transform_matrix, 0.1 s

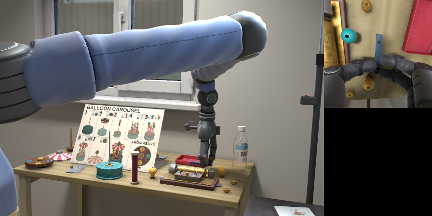R 910 -360 42, 10 2 -99, 99 10 10, 5, tips 0 -15 159, 15 13 160, -15 13 160. Camera -418 -803 446, 89 43 -14, 43 -90 2
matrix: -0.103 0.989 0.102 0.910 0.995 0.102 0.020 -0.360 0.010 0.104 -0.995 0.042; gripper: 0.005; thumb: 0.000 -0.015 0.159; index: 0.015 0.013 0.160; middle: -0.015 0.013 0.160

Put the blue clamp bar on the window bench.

matrix: -0.104 0.989 0.101 0.912 0.994 0.103 0.022 -0.359 0.011 0.103 -0.995 0.020; gripper: 0.000; thumb: 0.000 -0.007 0.154; index: 0.015 0.007 0.157; middle: -0.015 0.007 0.157
